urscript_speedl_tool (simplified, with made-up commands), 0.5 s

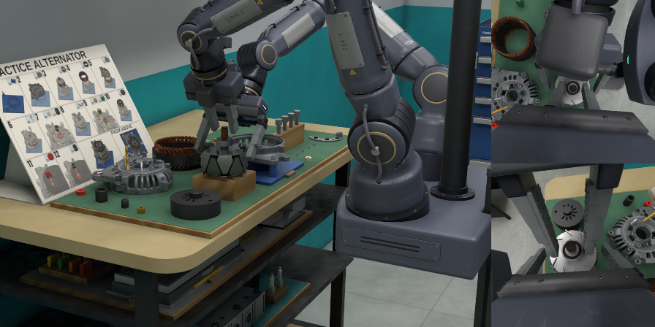R -40 445 1618, -30 77 -57, -89 0 46, 110. L -41 393 1617, 20 91 37, 89 0 -46, 34. Base. Camera 547, 0 28 96, 100 -1 0

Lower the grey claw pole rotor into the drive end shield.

right: speedl(in_tool([-0.009, -0.001, 0.012, 0.01, 0.00, -0.01]), a=5)
right: rq_move(93)
left: speedl(in_tool([-0.007, 0.001, 0.014, 0.00, 0.00, 0.00]), a=5)
left: rq_move(255)
set_base([0.000, 0.000, 0.000])
